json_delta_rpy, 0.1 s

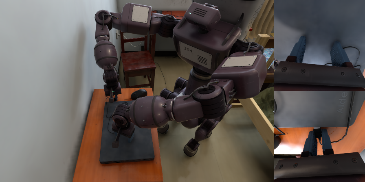R 618 -260 24, -3 -3 -100, 86 -51 -2, 15. L 752 -4 40, 0 0 -100, 34 -94 0, 60. Camera 1007 363 787, -49 -52 -70, -72 69 -1

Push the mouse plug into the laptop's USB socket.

{"right": {"position": {"x": 2.1, "y": -0.3, "z": -0.9}, "rotation": {"roll": 0.5, "pitch": -0.5, "yaw": 0.1}, "grip": 0.00}}
